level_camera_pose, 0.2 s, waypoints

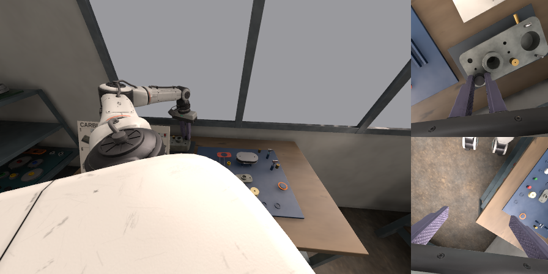R 347 162 45, 0 100 0, -34 0 94, 128. L -112 499 645, -1 100 0, -91 -1 41, 22. Base. Head 70 38. Camera 585, 0 61 79, 100 0 0
R587540261500600500466500594128 L472625411499600500409499541022 B500500500 E500500

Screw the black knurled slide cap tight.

L472625411500600500434500575000
